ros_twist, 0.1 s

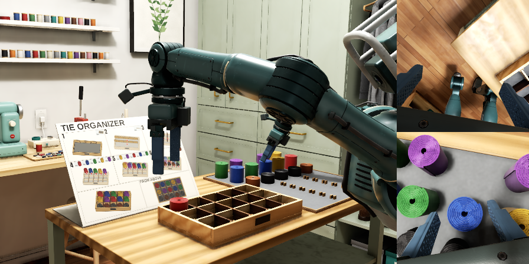R 378 -675 81, 42 -8 -91, -19 -98 0, 68. L 533 183 242, 0 0 -100, 0 -100 0, 110. Base. Camera 289 1025 443, 21 -97 -16, -98 -21 2

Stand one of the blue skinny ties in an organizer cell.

right_twist: {linear: {x: -0.001, y: 0.001, z: -0.053}, angular: {x: 0.00, y: 0.00, z: 0.00}}
right_gripper: {position: 0.068}
left_twist: {linear: {x: 0.000, y: 0.000, z: 0.000}, angular: {x: 0.00, y: 0.00, z: 0.00}}
left_gripper: {position: 0.110}
cmd_vel: {linear: {x: 0.000, y: 0.000}, angular: {z: 0.00}}
